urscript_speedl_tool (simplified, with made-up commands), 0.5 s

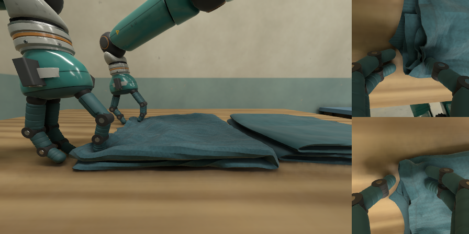R -154 93 409, 16 99 0, 99 -16 1, 42, tips 0 -30 145, 12 29 147, -12 29 146. L -161 94 188, 14 99 0, 99 -14 1, 42, tips 0 30 146, 12 -29 146, -12 -29 146. Base. Head -22 12. Camera 117, 0 21 98, 100 0 0

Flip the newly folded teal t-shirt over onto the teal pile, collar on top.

right: speedl(in_tool([0.000, -0.001, 0.003, 0.00, 0.00, 0.00]), a=5)
right: rq_move(170)
right: set_thumb([0.000, 0.000, 0.000])
right: set_index([0.000, -0.001, -0.003])
right: set_middle([0.000, 0.000, 0.000])
left: speedl(in_tool([0.000, -0.002, 0.008, 0.00, 0.00, 0.00]), a=5)
left: rq_move(170)
left: set_thumb([0.000, 0.000, 0.000])
left: set_index([0.000, 0.000, 0.000])
left: set_middle([0.000, 0.000, 0.000])
set_base([0.000, 0.000, 0.000])
set_head([0.00, 0.00])
